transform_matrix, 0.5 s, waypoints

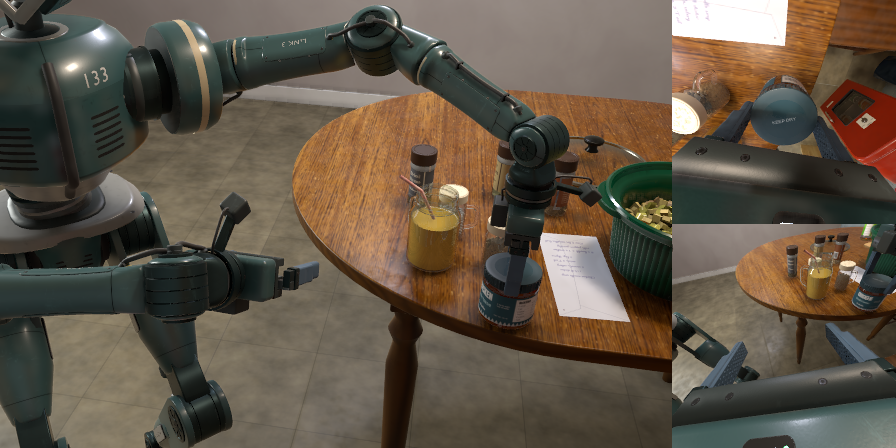R 429 181 152, -51 74 -43, 78 61 13, 110. L 524 535 83, 0 0 -100, 71 -71 1, 82. Camera 1099 -129 674, -72 44 -53, 51 86 3
right matrix: -0.360 0.779 -0.513 0.429 0.271 0.613 0.742 0.181 0.893 0.128 -0.432 0.152; gripper: 0.110
left matrix: 0.708 0.706 0.004 0.524 0.706 -0.708 -0.004 0.535 0.000 0.006 -1.000 0.083; gripper: 0.082

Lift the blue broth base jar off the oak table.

right matrix: -0.304 0.809 -0.503 0.434 0.258 0.578 0.774 0.189 0.917 0.105 -0.385 0.151
left matrix: 0.717 0.697 0.005 0.513 0.697 -0.717 -0.004 0.515 0.000 0.006 -1.000 0.127; gripper: 0.072
